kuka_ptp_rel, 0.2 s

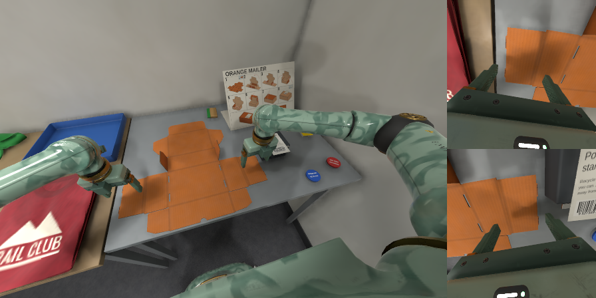R joints 76 51 -84 107 105 -99 82, 455 -237 69, 0 2 -100, 8 -100 -2, 94. L joints 72 52 -79 107 104 -101 80, 458 249 68, 1 -3 -100, -9 -100 3, 94. Torso joints 316. Base. Head -16 49. Camera 149 -21 549, 63 -18 -76, -27 -96 0

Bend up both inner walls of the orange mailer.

R: PTP_REL {A1 -4.55, A2 -1.37, A3 -0.23, A4 -3.42, A5 -5.60, A6 4.50, A7 -3.80}
L: PTP_REL {A1 -4.43, A2 -1.60, A3 -0.33, A4 -3.35, A5 -5.76, A6 4.67, A7 -3.24}
